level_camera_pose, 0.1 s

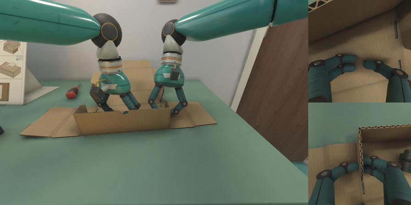R 34 208 310, -9 93 -36, -99 -12 -5, 0, tips 0 -9 128, 12 7 130, -12 6 131. L -108 223 318, 1 100 0, -96 1 29, 15, tips 0 16 125, 12 -16 126, -12 -16 126. Base. Head -7 28. Camera 220, 0 47 88, 100 0 0
R509552327491593464401488495000t500500500i500500500m500500500 L473556330501600500404501529015t500500500i500500500m500500500 B500500500 E500500

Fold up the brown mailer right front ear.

R509553328491593464401488495000t500502499i500498499m500498499 L472560329500600499404500529023t500504504i500497504m500497504
